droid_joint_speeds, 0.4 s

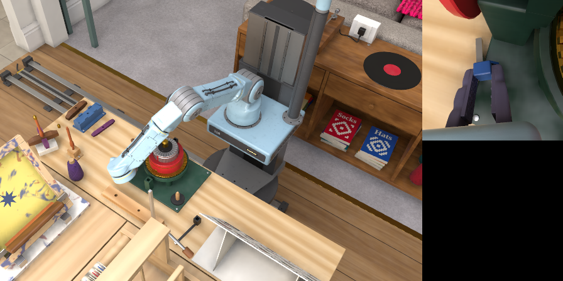R joints 3 59 -16 76 -43 95 -64, 556 -187 28, -61 -32 -73, -46 89 -1, 19. Torso joints 473. Base. Camera 1235 607 1423, -53 -35 -77, -59 81 4

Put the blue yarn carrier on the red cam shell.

[0.02, -0.01, -0.09, -0.13, -0.20, 0.26, -0.28, 1.00, 0.000, 0.000, 0.000, 0.000]
